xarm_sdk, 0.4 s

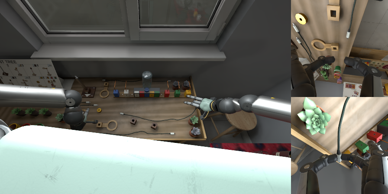R 469 -292 861, 36 27 -89, 34 85 40, 5, tips 0 -13 128, 23 78 145, 0 10 130, -23 88 141. L 249 420 875, 2 37 -93, -99 -11 -7, 21, tips 0 20 129, 23 -103 129, 0 -18 130, -23 -103 129. Base. Camera 119 8 1555, 48 6 -88, 12 -99 0
right.set_servo_cartesian([469.1, -292.1, 860.6, 156.0, 12.3, 153.0])
right.set_gripper_position(37)
right.move_thumb(0.0, -13.5, 127.9)
right.move_index(23.0, 78.1, 145.3)
right.move_middle(0.0, 9.7, 130.1)
right.move_ring(-23.0, 87.7, 140.9)
left.set_servo_cartesian([249.0, 419.7, 874.7, -175.8, 21.7, -82.1])
left.set_gripper_position(140)
left.move_thumb(0.0, 20.2, 129.1)
left.move_index(23.0, -102.8, 128.7)
left.move_middle(0.0, -18.3, 130.5)
left.move_ring(-23.0, -102.5, 128.9)
base.move(0.0, 0.0, 0.0)

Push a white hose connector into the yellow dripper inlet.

right.set_servo_cartesian([494.2, -280.1, 838.8, 150.5, 10.7, 167.9])
right.set_gripper_position(0)
right.move_thumb(0.0, -0.5, 118.9)
right.move_index(23.0, 75.1, 146.3)
right.move_middle(0.0, -12.3, 115.1)
right.move_ring(-23.0, 86.7, 140.9)
left.set_servo_cartesian([248.7, 420.1, 874.6, -175.8, 21.7, -82.1])
left.set_gripper_position(138)
left.move_thumb(0.0, 19.9, 129.0)
left.move_index(23.0, -102.1, 128.6)
left.move_middle(0.0, -17.8, 130.8)
left.move_ring(-23.0, -102.7, 128.7)
